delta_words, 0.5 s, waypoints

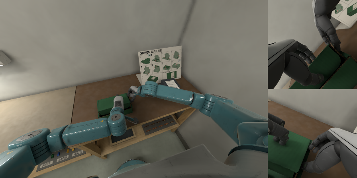R -27 504 384, -36 93 -10, -25 1 97, 39, tips 15 20 125, 21 74 125, 4 74 125. L -91 487 321, -14 90 42, 13 44 -89, 43, tips 16 -18 125, 21 -76 125, 4 -76 125. Base. Head -16 47. Camera 586, 0 73 68, 100 0 0

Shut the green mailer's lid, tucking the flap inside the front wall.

R right 22 up 25 near 1 tipright 1 open 4t495497500 L right 7 down 7 near 21 tipnear 9 tipright 3 close 12t500495500i500503500m500503500 B500500500 E500500
